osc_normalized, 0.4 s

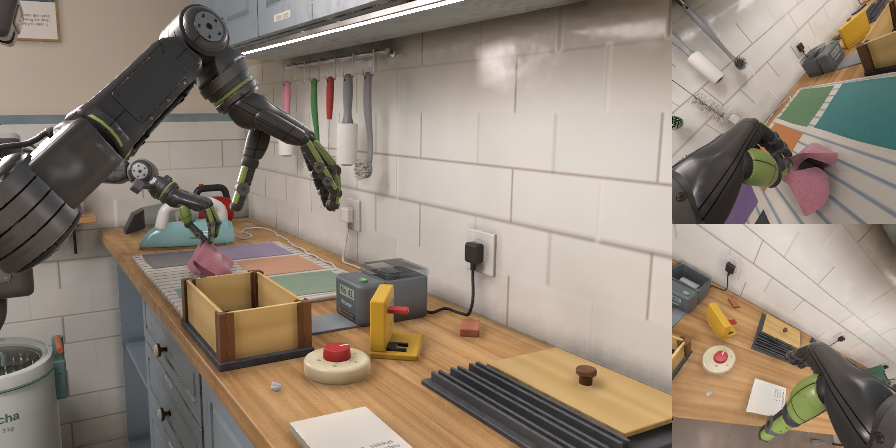R 394 -424 293, -1 0 -100, 97 -26 -1, 96, tips 15 -12 123, 21 106 124, 4 106 125, -13 107 122, -28 104 102. L 487 349 100, 23 -14 -96, -82 51 -27, 0, tips 16 -46 122, 20 -59 126, 4 -55 124, -13 -52 122, -27 -54 109. Base. Camera 93 -1204 406, 43 89 -17, 90 -43 -1

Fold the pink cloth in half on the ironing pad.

[0.000, 0.000, 0.000, 0.000, 0.000, 0.000, -1.00, 0.000, 0.000, 0.000, 0.000, 0.000, 0.000, 0.000, 0.000, 0.000, 0.000, 0.000, 0.000, 0.000, 0.000, 0.000, -0.166, -0.003, -0.053, -0.061, -0.092, 0.003, 1.00, 0.000, 0.000, 0.000, 0.000, 0.000, 0.000, 0.000, 0.000, 0.000, 0.000, 0.000, 0.000, 0.000, 0.000, 0.000, 0.000, 0.000, 0.000]
